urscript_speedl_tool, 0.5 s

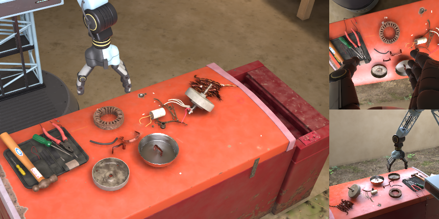R -140 1091 1264, 2 100 -2, 95 -1 30, 137, tips 0 -81 177, 30 79 179, 0 79 179, -30 79 179. Camera 1324, 5 69 73, 100 -7 0

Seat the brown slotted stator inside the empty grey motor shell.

speedl(in_tool([0.132, 0.037, 0.167, -0.01, -0.06, 0.38]), a=5)
rq_move(22)
set_thumb([0.000, -0.020, -0.007])
set_index([0.000, 0.012, -0.004])
set_middle([0.000, 0.012, -0.004])
set_ring([0.000, 0.012, -0.004])
